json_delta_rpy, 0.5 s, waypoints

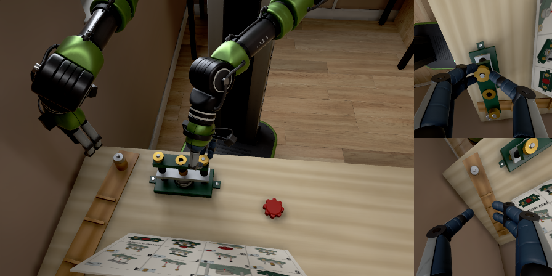R 581 -221 986, 0 0 -100, 26 97 0, 33, tips 0 -25 145, 12 24 147, -12 25 147. L 483 40 893, -1 2 -100, 99 -12 -2, 18, tips 0 19 145, 12 -17 146, -12 -16 146. Base. Camera 869 190 1542, -56 -20 -80, -31 95 -2

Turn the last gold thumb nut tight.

{"right": {"position": {"x": -0.5, "y": 0.0, "z": 0.3}, "rotation": {"roll": -0.1, "pitch": 0.0, "yaw": 0.0}, "thumb": {"thumb_x": 0.0, "thumb_y": 0.2, "thumb_z": 0.0}, "index": {"index_x": 0.0, "index_y": 0.3, "index_z": -0.2}, "middle": {"middle_x": 0.0, "middle_y": 0.0, "middle_z": -0.4}}, "left": {"position": {"x": 0.0, "y": -0.2, "z": 0.5}, "rotation": {"roll": -0.7, "pitch": -0.8, "yaw": -8.8}, "grip": 0.03, "thumb": {"thumb_x": 0.0, "thumb_y": -12.4, "thumb_z": -4.0}, "index": {"index_x": 0.0, "index_y": 8.5, "index_z": -3.5}, "middle": {"middle_x": 0.0, "middle_y": 7.8, "middle_z": -2.5}}, "base": {"forward": 0.1, "left": 0.0, "turn_left": 0.0}}
